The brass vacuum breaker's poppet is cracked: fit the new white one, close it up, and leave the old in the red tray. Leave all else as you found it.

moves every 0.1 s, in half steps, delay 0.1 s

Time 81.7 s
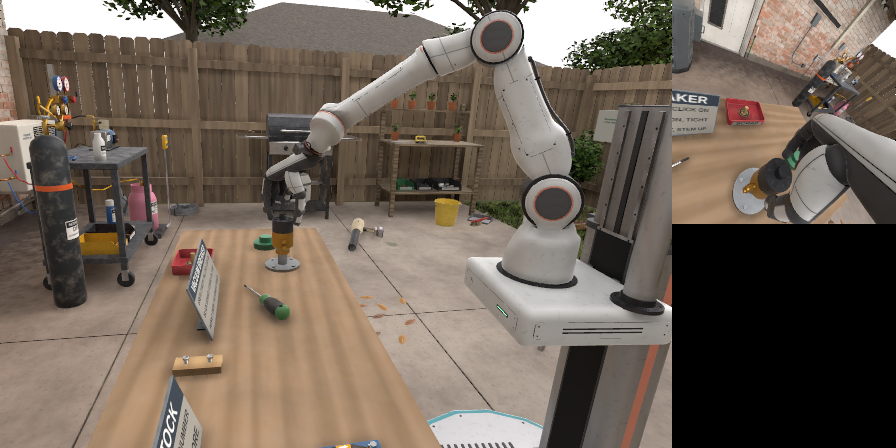C516 R468575533499600500416500554045t520520676i521612678m509562605r486557593l470556584e585464488

R502454521492508512500t501507500i500493500
R503470535488514519500t501512500i500488500r500500501l501500500
R502486548488520522500t500504499i500496499
R499496557490526523500t501516497i502484497m500500497r500501498l501500498
R498504558490528523500t500501500i500497500m499500500r499500500l501500500
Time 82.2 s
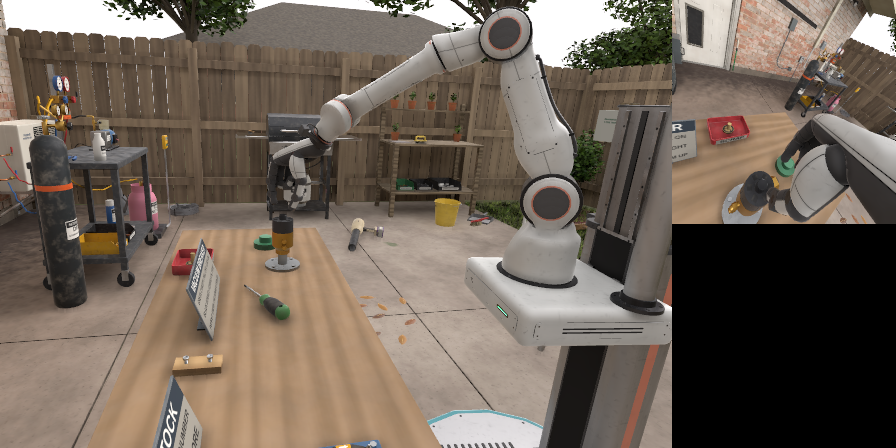C516 R467567541484598492424493564032t521529676i522603678m509562605r486557594l470556585e589463489

R501512558490528523500t500501501m500500501r500500501l500500501
R499516559490528526500t500503500i500496500m500500501r500500501l500500501
R499520559488526525500t501522495i502478494m500500496r500500496l500500497
R501526558487526523500t500500501i499501500m500500501r500499500l501500500
R501532558485526525500t499493502m500500502r500500501l500500501
